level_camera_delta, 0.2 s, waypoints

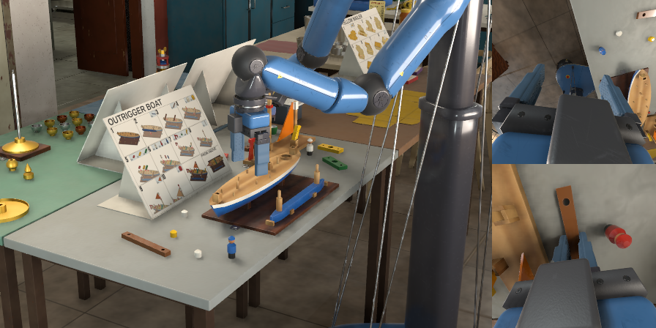R 38 884 2628, -11 98 -17, -86 -1 51, 19. L 7 612 1665, 0 100 0, -49 0 87, 94. Base. Camera 901, 0 35 94, 100 0 0

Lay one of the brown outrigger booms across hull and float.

R498485498500500500490 L500500500 B500500500
